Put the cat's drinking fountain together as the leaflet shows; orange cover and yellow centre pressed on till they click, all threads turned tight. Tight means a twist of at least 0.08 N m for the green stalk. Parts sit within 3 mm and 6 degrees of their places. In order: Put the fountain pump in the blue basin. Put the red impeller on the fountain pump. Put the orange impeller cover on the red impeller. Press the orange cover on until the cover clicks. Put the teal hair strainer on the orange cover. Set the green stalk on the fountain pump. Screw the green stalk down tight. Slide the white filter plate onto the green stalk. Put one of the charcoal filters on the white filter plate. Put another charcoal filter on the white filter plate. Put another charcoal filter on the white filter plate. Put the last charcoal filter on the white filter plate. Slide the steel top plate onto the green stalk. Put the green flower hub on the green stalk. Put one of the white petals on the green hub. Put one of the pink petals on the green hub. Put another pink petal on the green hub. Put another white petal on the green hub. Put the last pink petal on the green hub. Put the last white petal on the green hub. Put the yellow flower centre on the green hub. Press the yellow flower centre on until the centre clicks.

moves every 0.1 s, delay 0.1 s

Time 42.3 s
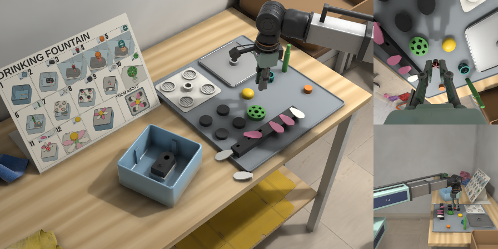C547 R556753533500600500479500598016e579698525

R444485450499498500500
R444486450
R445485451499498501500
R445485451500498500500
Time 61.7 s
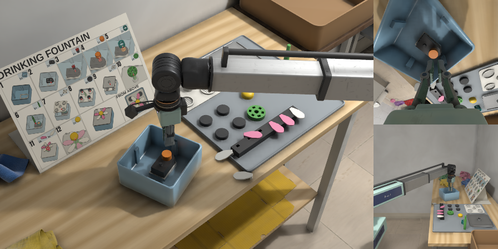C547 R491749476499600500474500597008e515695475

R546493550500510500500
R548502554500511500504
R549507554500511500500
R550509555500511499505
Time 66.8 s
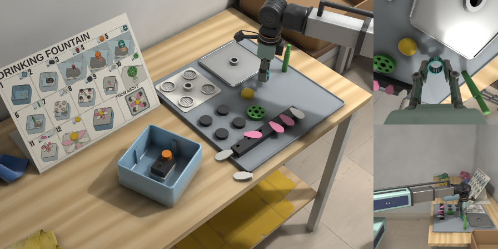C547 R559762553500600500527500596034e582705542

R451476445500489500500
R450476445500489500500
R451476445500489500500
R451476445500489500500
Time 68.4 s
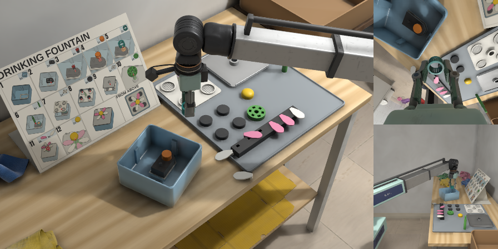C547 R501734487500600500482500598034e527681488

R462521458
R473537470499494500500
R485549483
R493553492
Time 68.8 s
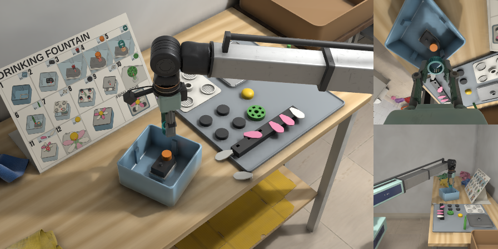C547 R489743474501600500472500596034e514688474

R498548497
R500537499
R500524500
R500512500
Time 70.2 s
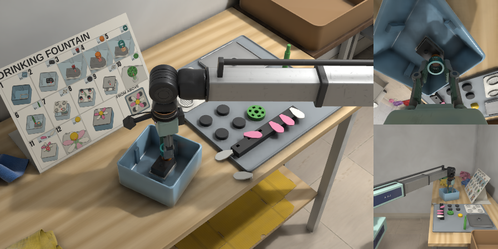C547 R489758473500600500472500596034e513702473

R500508500
R500507500
R500507500
R500507500
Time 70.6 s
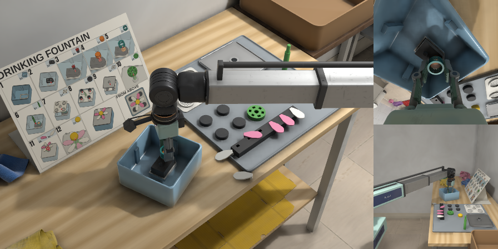C547 R489761473500600500472500596034e513704473

R500508500
hold
hold
hold
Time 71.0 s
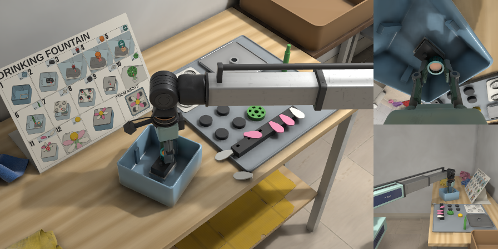C547 R489763473500600500472500596034e513706473

hold
R500501500500500501510
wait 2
R500500500500500500500
hold
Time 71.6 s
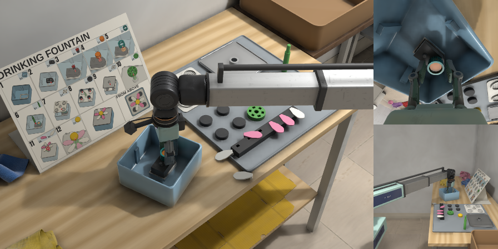C547 R489763473499600500472499596044e514706473

R500500500
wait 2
R500486500
R501470501
R504452505
R511444511
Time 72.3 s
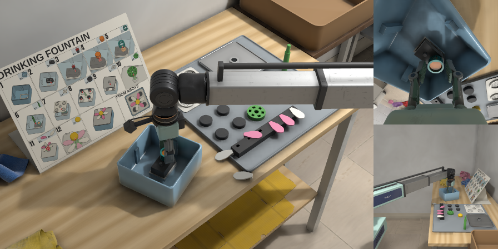C547 R489758473500600500472500596044e514700474

R524453525
R537468539500501500497
R548484550
R552492555500502500500
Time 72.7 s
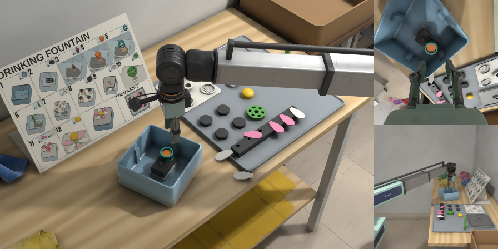C547 R494745479500600500472500596044e519691479

R554495557
R555496557500502499500
R555497557500502499500
R555497558
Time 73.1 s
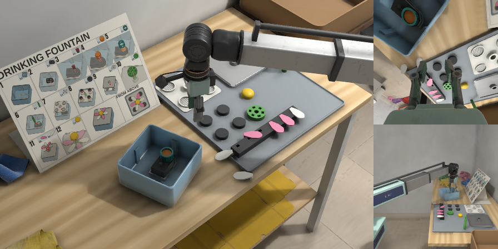C547 R512743498500600500474500597041e539688498

R555497558500502500497
R554497558
R555496557500502500500
R554496557
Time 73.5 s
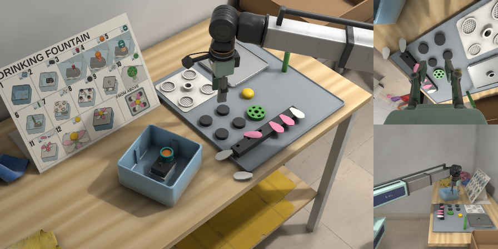C547 R527742514500600500475500597038e551688510

R555496557501502500500
R555497558
R555497558501502499500
R555497558500502499497
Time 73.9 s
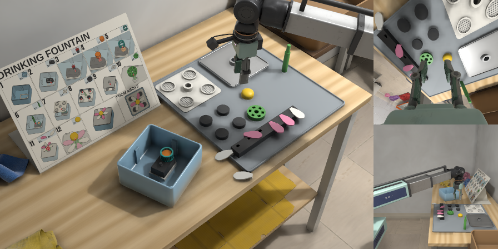C547 R543741531499600500477500597038e567687525

R554497557
R554497557500502500500
R554497557
R554497557
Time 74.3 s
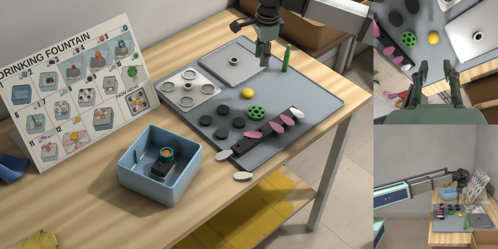C547 R560740549500600500479500598035e583686540

R554498556500502499500
R551500553
R539506541
R526511527501501500500
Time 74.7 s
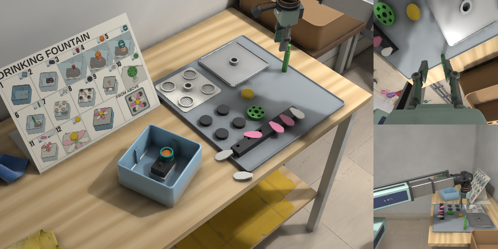C547 R578740568500600499481501598035e600686557

R513511513
hold
R502504502
hold
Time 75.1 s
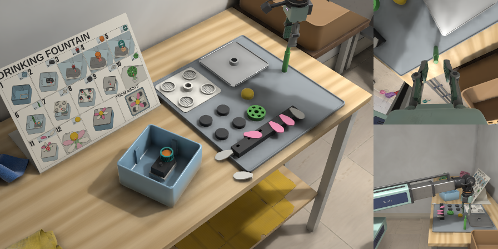C547 R582742573500600500482500598035e603688559

hold
R500500500
R500502500
R500511500
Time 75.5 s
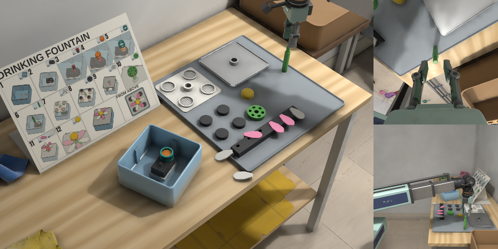C547 R583743574500600500482500598035e603689559

R500523500
R500534500
R500539500499500500500
R500537500
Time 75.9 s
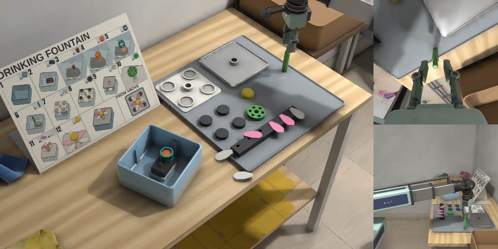C547 R583749574500600500482500598035e603693559

R500530500
R500520500
hold
hold
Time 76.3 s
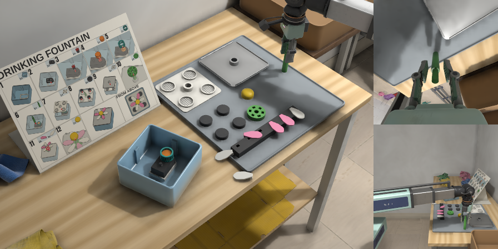C547 R583759574500600499482501598035e603703560

R500501500500500500465
hold
hold
hold
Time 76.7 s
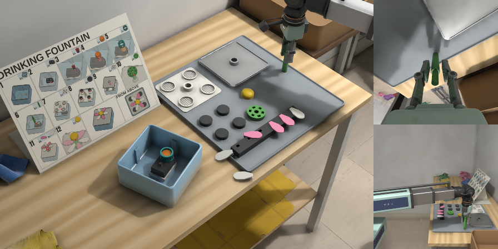C547 R583759574500600499482501598018e603703560

hold
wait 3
R500487499
R497473497500498500500
R489460487500490500500
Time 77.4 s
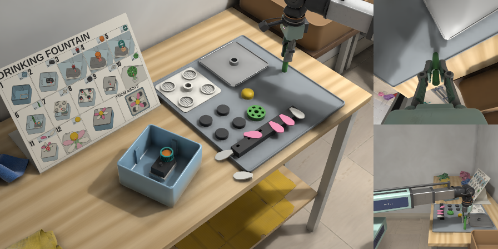C547 R583759573500600499482501598016e603702560

R478456476500480500500
R467460464500471500500
R458467455500465500500
R453475449500463500500
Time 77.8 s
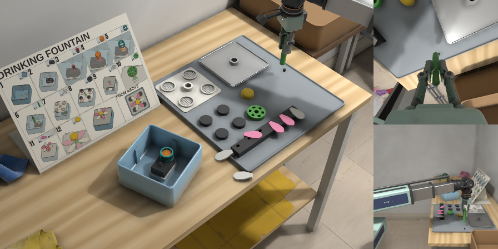C547 R578746568500600500467500594016e599692555

R450480446500461500500
R450484445500461500500
R449486445500460500500
R449486445500459500500
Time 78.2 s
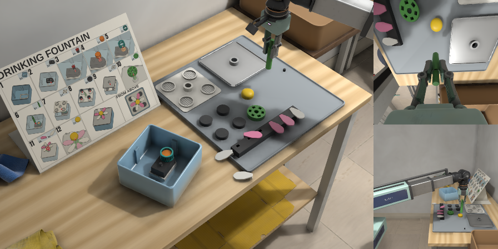C547 R561739550501600500428500570016e582685538

R449486444500458500500
R449486444499458500500
R449487444499458500500
R449487445499459500500
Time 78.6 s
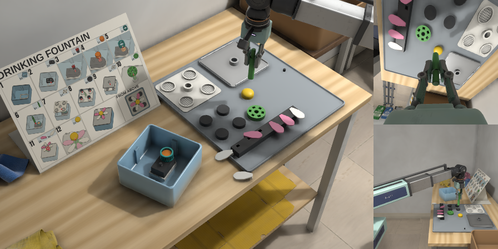C547 R547735535501600501407501538016e571682527

R449487445500459500500
R449486444500459501500
R449486444500458501500
R449486444499458500500
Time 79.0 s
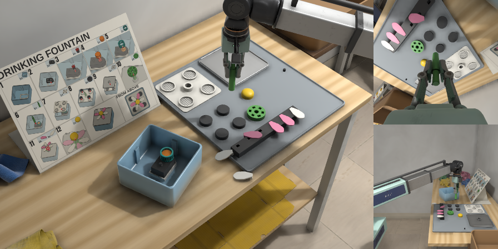C547 R532731518501600501400501495016e556678513

R449486444499458500500
R449486444499458500500
R449486444500458500500
R449486444500459500500
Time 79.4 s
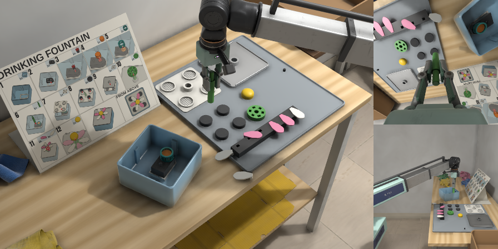C547 R514726499501600500415501447016e537673495

R449487445500460500500
R449490445500460500500
R450495445499459500500
R453505449499459500500
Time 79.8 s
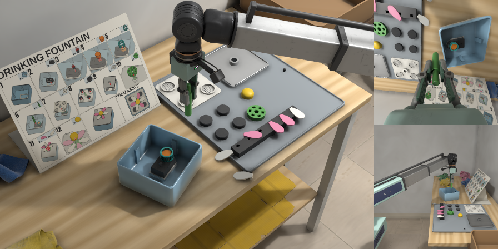C547 R499722482501600501445501417016e521670479

R458515454499460500500
R468529465500471500500
R478541476500482500500
R488551487
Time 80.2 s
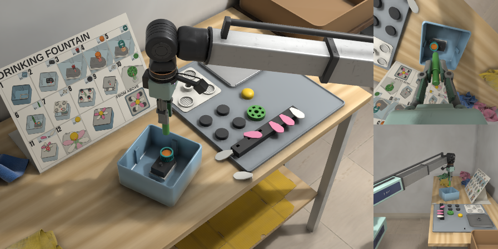C547 R488726469501600501478501403016e512673470

R495554494
R499548498
R500537499
R500523500
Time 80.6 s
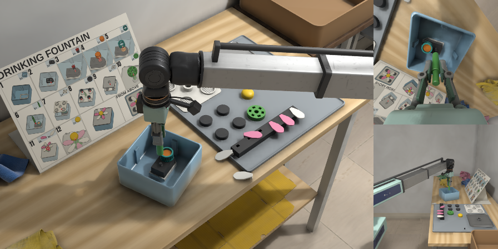C547 R485741466501600501484501401016e509687467

hold
R500504500
hold
hold
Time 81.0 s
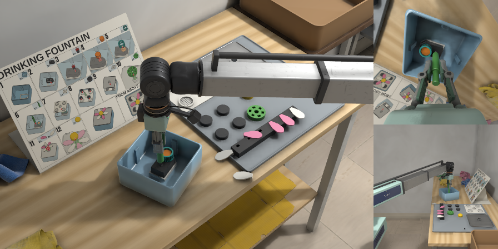C547 R485747466501600501484501401016e509692467

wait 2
R500502500499501500500
R500505500498501500500
R500507500
R500508500
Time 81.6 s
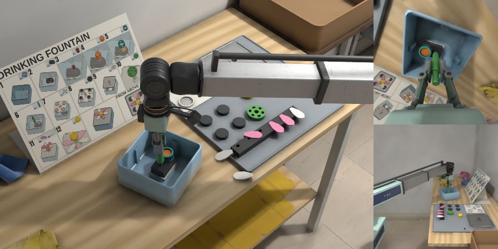C547 R485748466501600500484500401016e509692467

R500508500
R500508500
R500507500
hold
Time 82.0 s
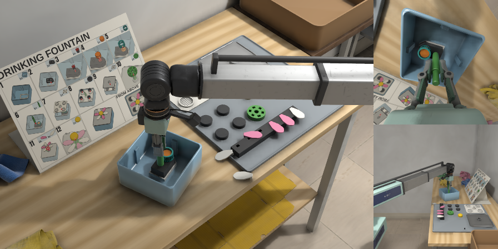C547 R485750466501600499483499401016e509694468

hold
R500502500500502500500
R500502500500515500500
R500502500500533500500
